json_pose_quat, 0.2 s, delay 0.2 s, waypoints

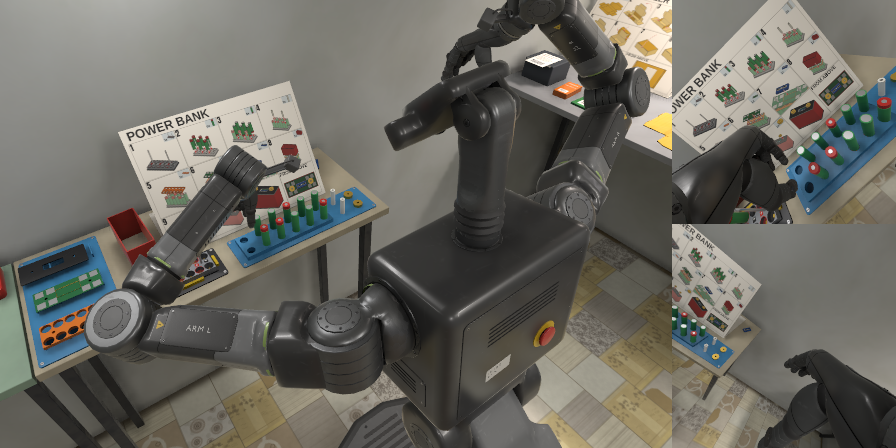R 360 -299 339, 0 0 -100, 100 0 0, 96, tips 15 -12 123, 21 106 124, 4 106 125, -13 107 122, -28 104 102. L 507 166 109, 0 0 -100, -99 16 0, 13, tips 15 -27 124, 15 -66 126, 6 -44 73, -10 -41 65, -22 -39 59. Base. Camera -220 412 761, 62 -40 -67, -56 -83 -2
{"right": {"position": [0.360, -0.299, 0.339], "rotation": [0.001, -0.707, -0.707, 0.000], "gripper": 0.096, "thumb": [0.015, -0.012, 0.123], "index": [0.021, 0.106, 0.124], "middle": [0.004, 0.106, 0.125], "ring": [-0.013, 0.107, 0.122], "little": [-0.028, 0.104, 0.102]}, "left": {"position": [0.507, 0.166, 0.109], "rotation": [0.002, -0.647, 0.763, 0.000], "gripper": 0.013, "thumb": [0.015, -0.027, 0.124], "index": [0.015, -0.066, 0.126], "middle": [0.006, -0.044, 0.073], "ring": [-0.010, -0.041, 0.065], "little": [-0.022, -0.039, 0.059]}, "base": [0.000, 0.000, 0.000]}

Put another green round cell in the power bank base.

{"right": {"position": [0.360, -0.300, 0.339]}, "left": {"position": [0.501, 0.135, 0.070], "rotation": [-0.001, -0.644, 0.765, -0.003], "thumb": [0.016, -0.028, 0.124], "index": [0.016, -0.065, 0.125], "middle": [0.006, -0.044, 0.074], "ring": [-0.010, -0.040, 0.066], "little": [-0.021, -0.039, 0.059]}}
